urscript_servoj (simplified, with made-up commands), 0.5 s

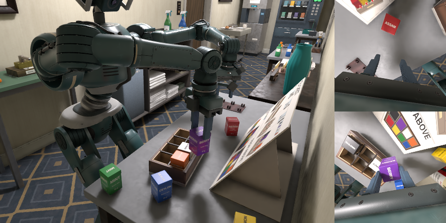R joints 110 21 -110 85 -71 80 -4, 504 -83 172, 1 0 -100, 89 -46 1, 46. L joints 109 60 -109 107 -82 85 -3, 439 292 147, 0 0 -100, -74 -67 0, 53. Torso joints 356. Base. Camera 732 -622 516, -48 76 -44, 84 55 2
right: servoj([1.9180, 0.3748, -1.9150, 1.4768, -1.2337, 1.3970, -0.0785])
right: rq_move(148)
left: servoj([1.8968, 1.0503, -1.9013, 1.8694, -1.4333, 1.4832, -0.0489])
left: rq_move(132)
set_torso([0.356])
set_base([0.000, 0.000, 0.0000])

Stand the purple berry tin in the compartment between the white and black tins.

right: servoj([1.8934, 0.2861, -1.8397, 1.5740, -1.2560, 1.4044, -0.4337])
right: rq_move(160)
left: servoj([1.8969, 1.0507, -1.9012, 1.8702, -1.4335, 1.4831, -0.0485])
set_base([0.000, 0.000, 0.0001])
